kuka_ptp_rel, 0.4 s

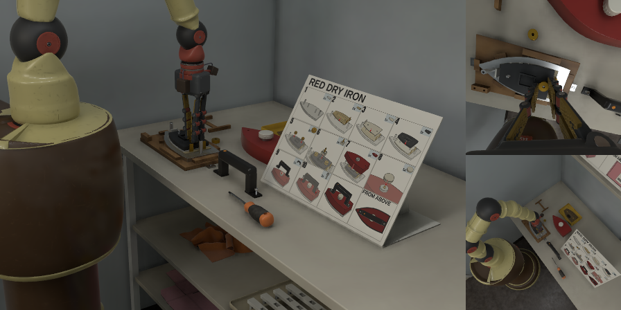R joints 7 6 44 108 0 22 165, 444 -49 70, 0 0 -100, 14 -99 0, 22. Torso joints 252. Base. Camera -667 -1412 701, 63 68 -37, 74 -68 1

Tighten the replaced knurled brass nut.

PTP_REL {A1 -0.06, A2 0.02, A3 0.07, A4 0.02, A5 -0.02, A6 -0.12, A7 0.08}
GRIP(32.3)
